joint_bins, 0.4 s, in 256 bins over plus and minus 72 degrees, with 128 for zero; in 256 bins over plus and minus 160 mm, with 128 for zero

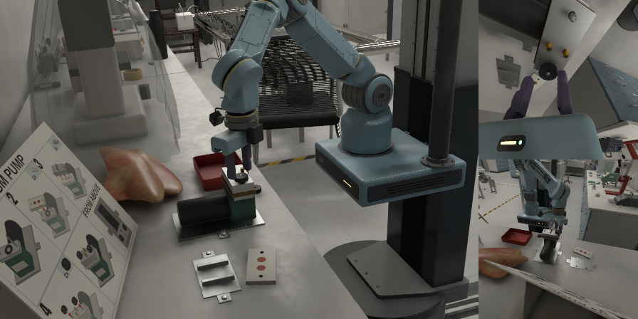R joints -14 42 39 81 -49 79 -92, 523 345 135, -1 0 -100, -81 -59 1, 40. Torso joints 399. Camera 754 1292 570, -21 -89 -40, -96 26 -8

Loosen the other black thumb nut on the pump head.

116 126 111 124 140 126 202 142 128
